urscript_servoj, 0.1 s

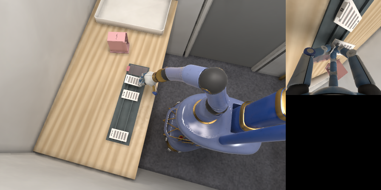R joints -22 19 -44 139 -66 -24 56, 496 -92 74, 61 0 -79, 79 0 61, 4, tips 0 -16 146, 6 4 146, -6 4 147. Torso joints 485. Base. Camera 370 314 1106, 9 -30 -95, -97 -24 -1
servoj([-0.3901, 0.3245, -0.7642, 2.4186, -1.1535, -0.4226, 0.9823])
rq_move(247)
set_thumb([0.000, -0.016, 0.146])
set_index([0.006, 0.004, 0.146])
set_middle([-0.006, 0.004, 0.147])
set_torso([0.485])
set_base([0.000, 0.000, 0.0000])

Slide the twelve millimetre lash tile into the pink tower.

servoj([-0.3440, 0.3411, -0.7621, 2.3992, -1.2013, -0.4503, 1.0019])
rq_move(255)
set_thumb([0.000, -0.010, 0.144])
set_index([0.000, 0.000, 0.142])
set_middle([0.001, 0.000, 0.143])
